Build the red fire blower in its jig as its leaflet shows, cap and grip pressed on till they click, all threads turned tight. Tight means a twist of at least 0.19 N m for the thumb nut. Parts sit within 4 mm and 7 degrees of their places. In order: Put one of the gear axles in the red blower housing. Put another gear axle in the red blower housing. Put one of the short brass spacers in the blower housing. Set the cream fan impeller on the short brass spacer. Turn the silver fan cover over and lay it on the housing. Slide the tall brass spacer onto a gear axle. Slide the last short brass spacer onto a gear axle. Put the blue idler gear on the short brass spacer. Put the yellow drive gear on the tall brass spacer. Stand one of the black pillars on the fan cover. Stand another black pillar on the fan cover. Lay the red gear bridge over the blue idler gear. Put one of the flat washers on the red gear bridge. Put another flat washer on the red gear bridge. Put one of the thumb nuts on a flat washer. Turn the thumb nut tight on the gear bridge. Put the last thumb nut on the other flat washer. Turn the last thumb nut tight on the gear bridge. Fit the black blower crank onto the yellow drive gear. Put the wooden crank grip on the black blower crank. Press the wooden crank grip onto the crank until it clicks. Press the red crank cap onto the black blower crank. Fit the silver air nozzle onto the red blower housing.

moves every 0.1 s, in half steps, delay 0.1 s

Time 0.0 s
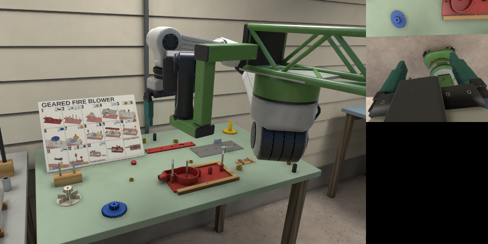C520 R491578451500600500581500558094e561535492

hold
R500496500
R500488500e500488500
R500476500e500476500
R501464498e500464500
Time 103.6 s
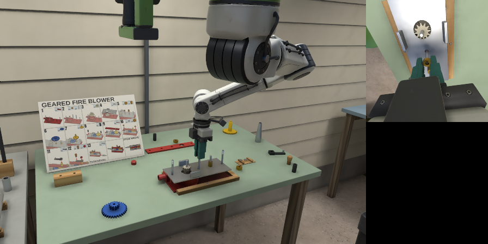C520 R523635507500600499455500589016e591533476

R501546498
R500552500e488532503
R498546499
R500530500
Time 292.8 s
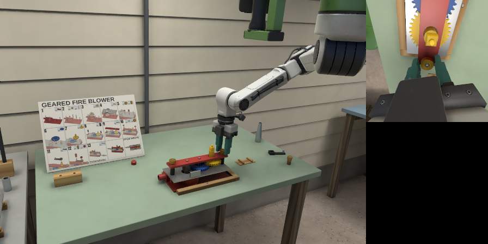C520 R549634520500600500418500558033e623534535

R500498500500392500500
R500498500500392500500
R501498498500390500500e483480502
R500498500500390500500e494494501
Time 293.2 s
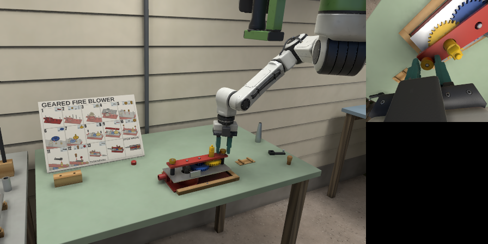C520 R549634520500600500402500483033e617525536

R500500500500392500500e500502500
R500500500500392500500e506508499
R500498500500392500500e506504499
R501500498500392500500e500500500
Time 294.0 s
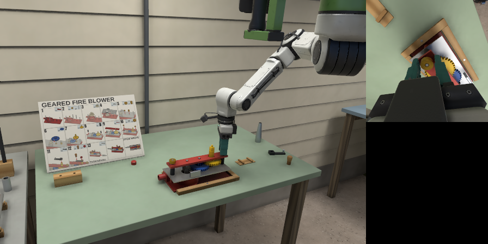C520 R549634520500600501528500404033e612519537

R500498500500444500500
hold
hold
R500500500500500500481
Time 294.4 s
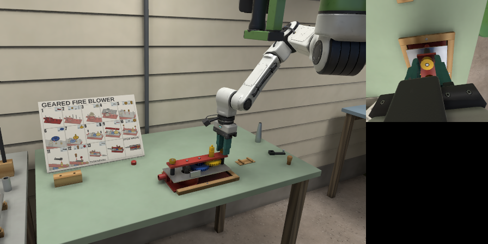C520 R549634520500600501551500414033e609516537

hold
hold
hold
hold
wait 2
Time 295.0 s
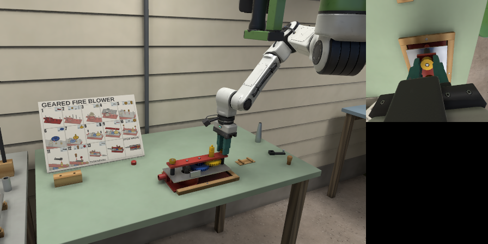C520 R549634520500600500551500414026e609517537

hold
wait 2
R500500500500544500500
R500500500500588500500
R500500500499608502500
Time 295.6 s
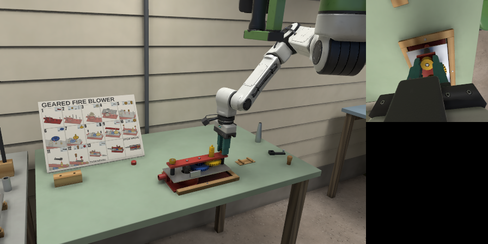C520 R549634520500600500513500401026e612520537

R500500500499610502500
R500500500500608500500
R501500498500608500500
R501500498500608500500e532544491
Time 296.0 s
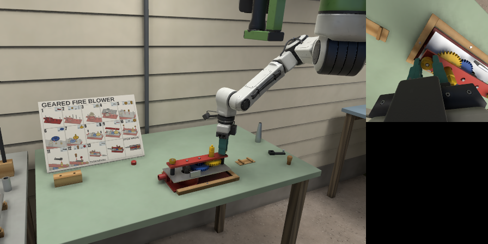C520 R549634520500600500447500415026e621531535

R501500498500610500500
R501500498500610500500
R501500498500608500500
R500500497500608500500
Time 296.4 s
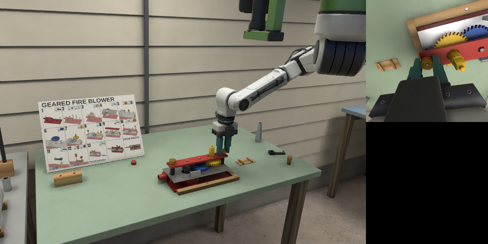C520 R549634520500600500401500488026e626541533

R500500497500608500500
R500500497499608502500e520550480
R500500497499608502500
R500500497500608500500
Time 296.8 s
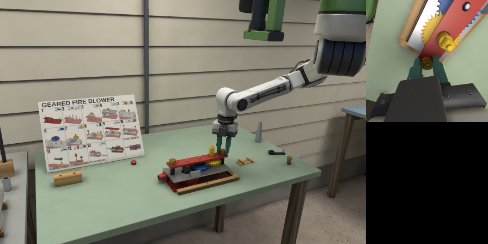C520 R549634520500600500416500554026e631552529

R498500499500608500500
R498500499500608500500
R498500499499610502500
R498500499499610502500
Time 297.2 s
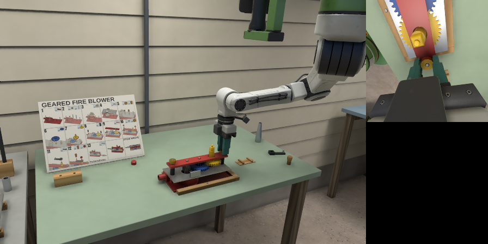C520 R549634520500600500478500598026e634565522

R498500499500608500500e503556462
R498500499500608500500
R498500499500608500500
R498500499500608500500
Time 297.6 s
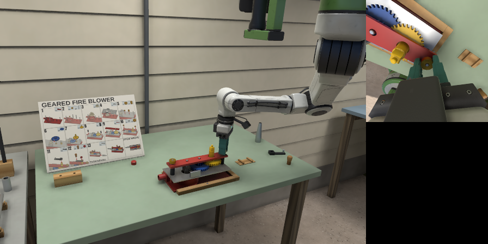C520 R549634520500600500562500579026e634578513

R498500499500608500500e494542468
R498500499500610500500e498520483
R500500500500610500500e499508492
R500500500500608500500e500504497
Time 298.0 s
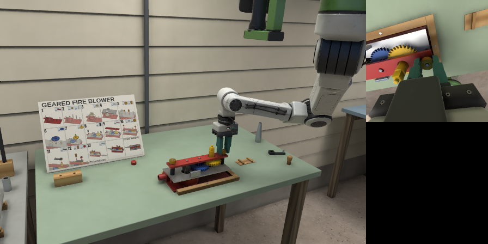C520 R549634520500600500599500511026e633584508

R500500500500608500500e500502500
R500500500500608500500e501496506
R500500500500608500500e499506494
R500500500500608500500
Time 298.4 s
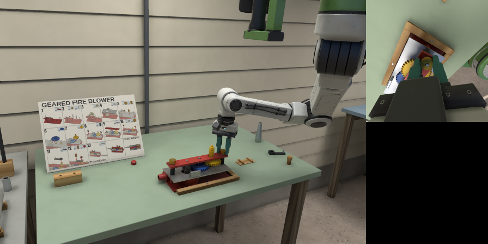C520 R549634520500600500578500438026e633584508

R500500500500610500500e482552451
R500500500500610500500
R500500500500602500500e473550447
R500500500500564500500
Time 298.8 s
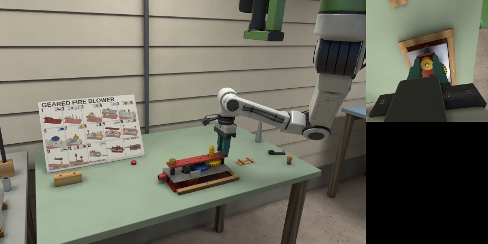C520 R548634520500600500522500402026e629596497

R500500500500524500500
hold
hold
R500500500500500500510
R501500498500500500508
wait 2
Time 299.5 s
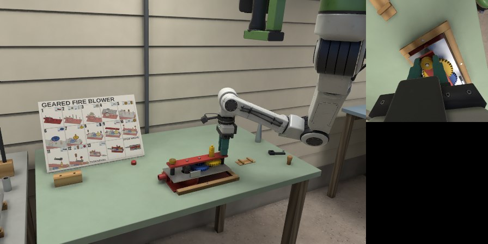C520 R549634520500600500511500401027e628597495

hold
hold
R500498500500492500500
R500498500500454500500
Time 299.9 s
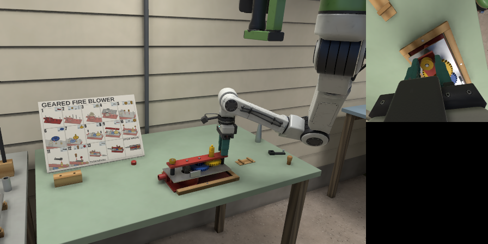C520 R549634520500600500512500401034e628597495

R500500500500414500500e524452551
R500500500500392500500
R500498500500388500500e524436561
R500498500500386500500
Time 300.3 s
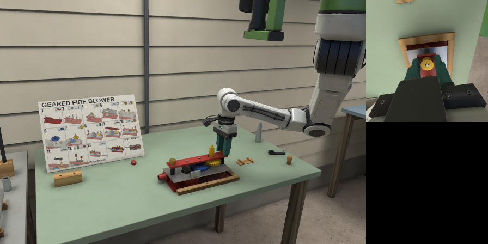C520 R549634520500600500567500426034e633586507

R500498500500386500500e513434555
R500500500499388502500
R500498500499388502500
R500498500500386500500e499434544
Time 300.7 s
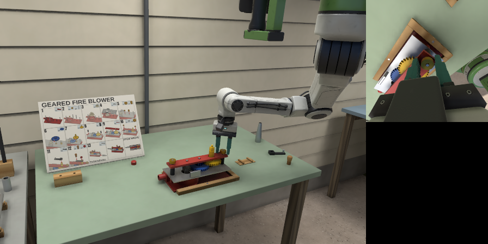C520 R549634520499600500600501509034e635573517

R500500500500386500500
R500500500500388500500
R500498500500388500500e489438534
R500498500500386500500
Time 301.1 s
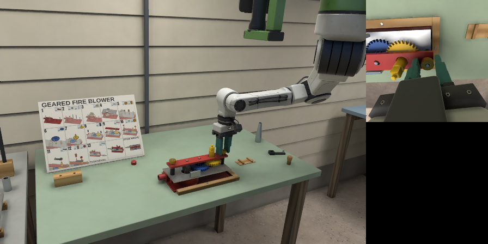C520 R549634520500600500561500579034e633559525

R500498500500386500500e484436531
R501500498500388500500
R500498500500388500500
R500498500500386500500e477438523
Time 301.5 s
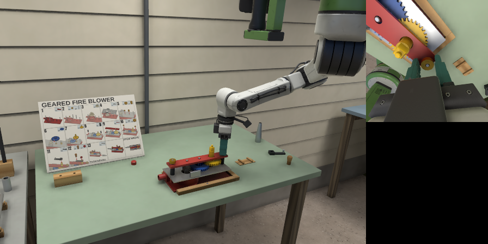C520 R549634520500600500484500599034e629547531

R500498500500394500500
R500500500500432500500
hold
hold
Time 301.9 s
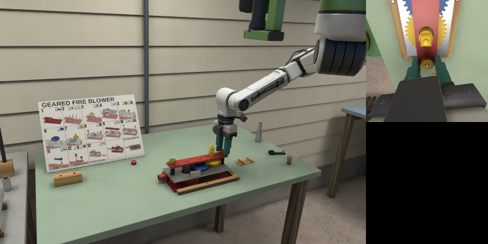C520 R549634520500600500438500578034e625539533

R501498498500500500481
hold
hold
R500500500
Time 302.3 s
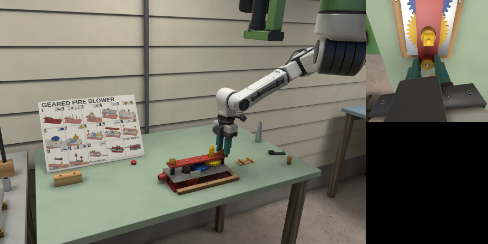C520 R549634520500600500438500578025e625539533

hold
hold
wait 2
R500500500498540499500
R500500500498578499500
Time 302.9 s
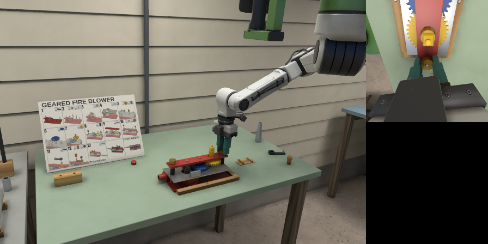C520 R549634520500600500446500584024e626541533

R500500500500594500500e522546484
R500500500500594500500
R500500500500578500500
R500500500500558500500
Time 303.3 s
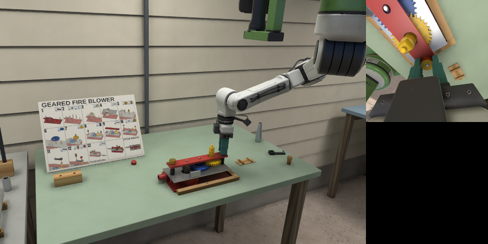C520 R549634520500600499507501600024e630550529

R500500500500548500500
R501500498500546500500e507520490
R501500498500546500500
R501500498500546500500
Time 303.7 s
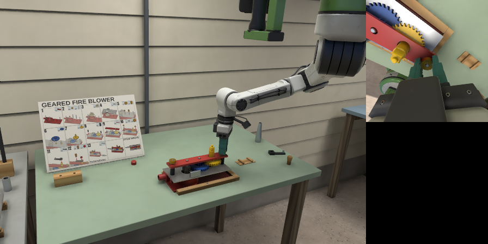C520 R549634520500600500544501590024e632555527

R501500498500548500500
R501500498500546500500
R501500498500546500500
R501500498500546500500e504522488
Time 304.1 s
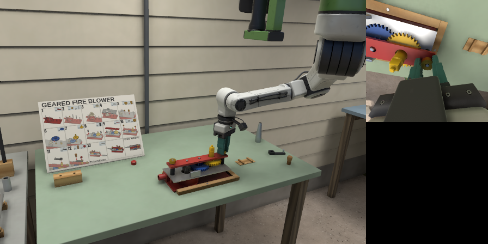C520 R549634520500600500568501573024e633561524

R501500498500548500500
R501500498500546500500
R501500498500534500500
R500500500500498500500
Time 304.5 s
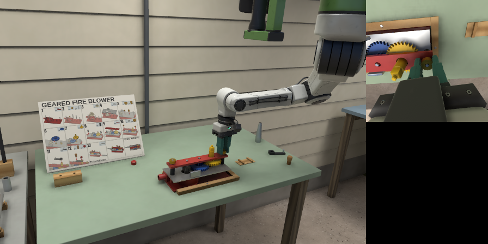C520 R549634520500600500587500549024e634566522

hold
hold
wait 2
R500500500500498500510
R500500500500498500509
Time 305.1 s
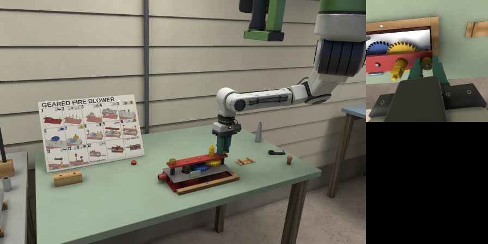C520 R549634520500600500584500554024e634565522

hold
hold
hold
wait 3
R501482498
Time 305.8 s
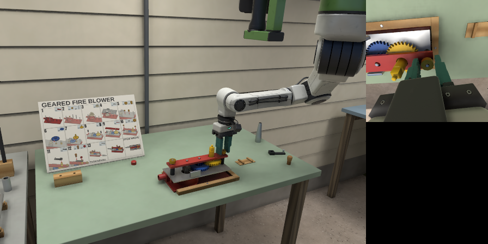C520 R549634520500600500584500554033e634565522

R504468501500504500510
R514462511500516500500
R529466522500530500500
R538478529500538500500e540494487
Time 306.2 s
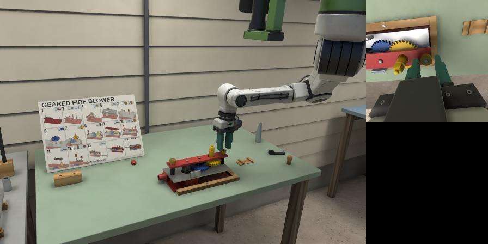C520 R551628522500600500588500548041e638563522

R546494532500540500500e542500481
R548504536500540500500e543506477
R549510535500540500500e539510475
R547512534500538500500
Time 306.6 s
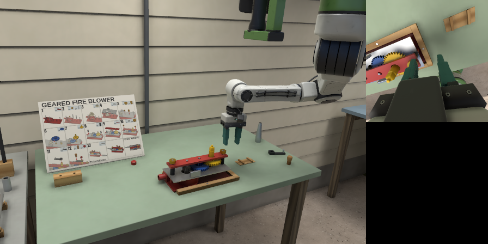C520 R561627529499600500599501517043e646564517

R547514534500538500500
R546514535500538500500
R547514534500540500500
R547514534500540500500
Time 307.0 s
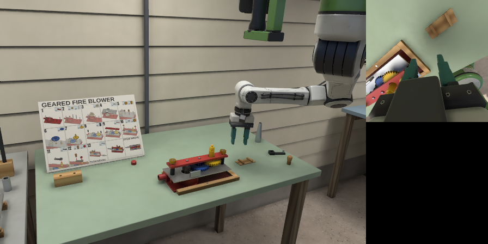C520 R570630536499600500600501492043e653567511

R547514534501538498500e524506478
R546514535501538498500
R546514535500538500500
R547514534500540500500
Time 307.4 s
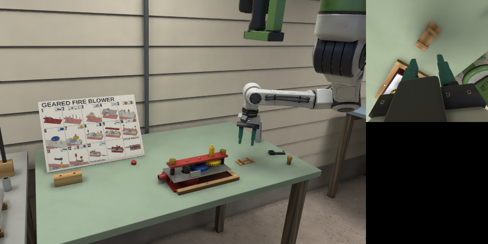C520 R580633543500600500593500464043e658569506

R547514534500540500500
R547514534500538500500e513508482
R546514535500538500500e511506486
R546514535500538500500e508508486
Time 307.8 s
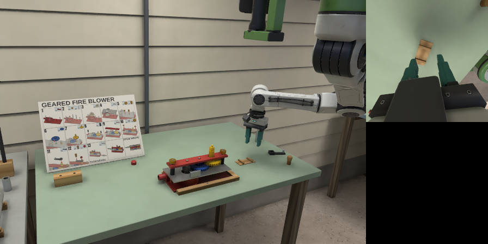C520 R590636550500600500580500440043e661571502

R546514532500538500500e507510485
R546514532500540500500
R547514534500540500500
R546514535501538498500
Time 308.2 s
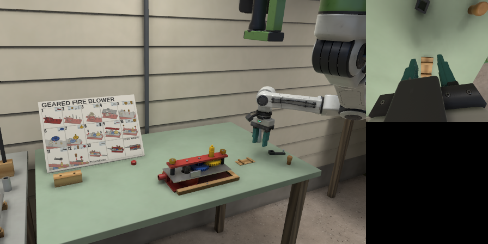C520 R601640559499600500556500417043e662574499

R546514535501538498500
R547514534500538500500e499504494
R549516535500540500500e500502497
R547516534501540498500
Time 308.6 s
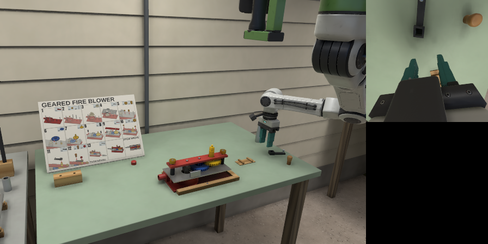C520 R611643566500600500530500405043e662575498

R541520531500538500500
R530520523500530500500
R518522513500522500500
R506514505
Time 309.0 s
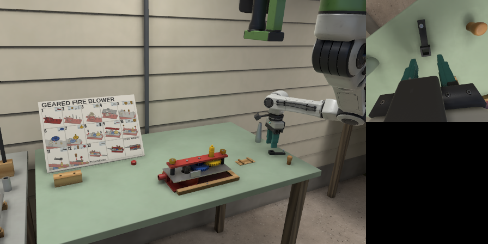C520 R617647571500600499510499400043e660577498

R502504501501504498500
hold
hold
hold
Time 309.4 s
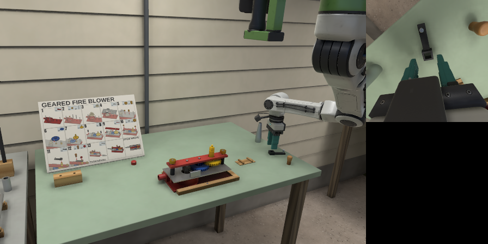C520 R617648571500600500506500400043e659578497

R502516497500496500500
R504530495500494500500
R502538497e495508496
R500534500502498501500e494506501
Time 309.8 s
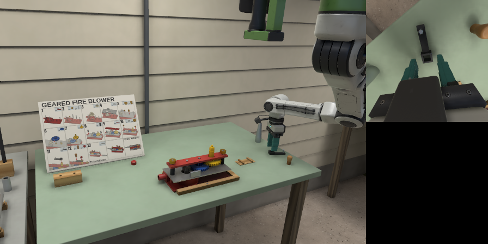C520 R618653571500600500509500400043e658579497

R500526500
R500516500
R500506500
hold
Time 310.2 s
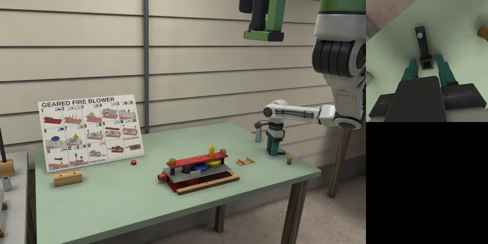C520 R618657571500600500509500400043e657580497

hold
R500500500500500500470
hold
hold
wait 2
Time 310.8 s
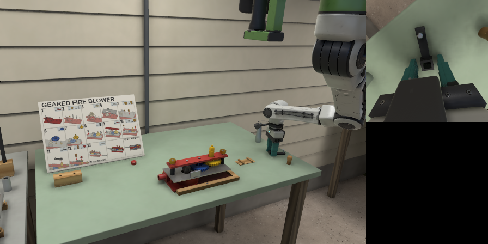C520 R618657571500600500509500400035e657580497

hold
hold
hold
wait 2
R498484499500498500500
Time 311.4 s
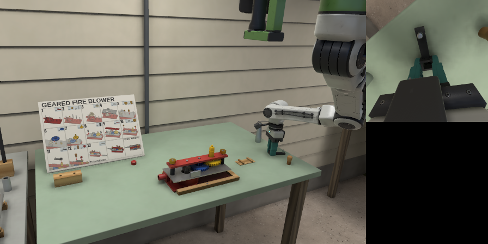C520 R618657571500600500509500400024e657580497

R497470498500494500500
R490466493500480500500
R481470485500468500500
R475474481500462500500e514480505
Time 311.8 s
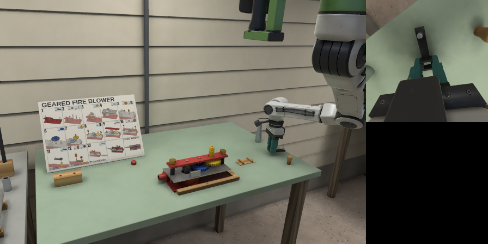C520 R616651569500600501522501403024e660578497

R471478478500462500500
R469482479498462499500
R467484477497460500500
R467484477499460502500
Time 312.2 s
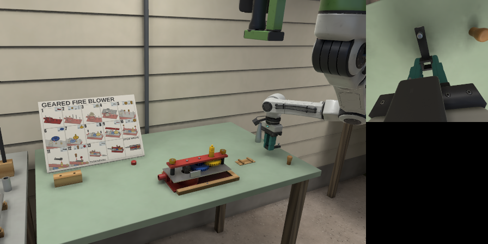C520 R610648565500600500545500411024e661575498

R470484477500462500500e508484509
R470484477500462500500
R467484477500462500500
R467484477500462500500
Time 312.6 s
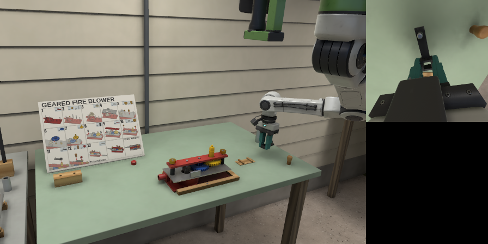C520 R604644560500600500569500427024e663572500

R467484477500460500500
R467484477499460502500e501480516
R467484477499462502500
R469484479500462500500
